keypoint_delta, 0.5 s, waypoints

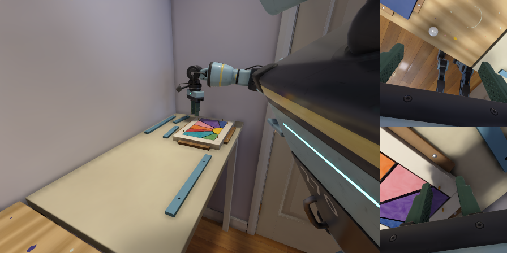R 24 274 878, 0 100 0, -44 0 90, 35. L -218 64 5, 0 100 0, 9 0 100, 110. Base. Camera 336, 0 37 93, 100 1 0

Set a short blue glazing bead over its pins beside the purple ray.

R418502546520500519479499485 L500500500 B500500500
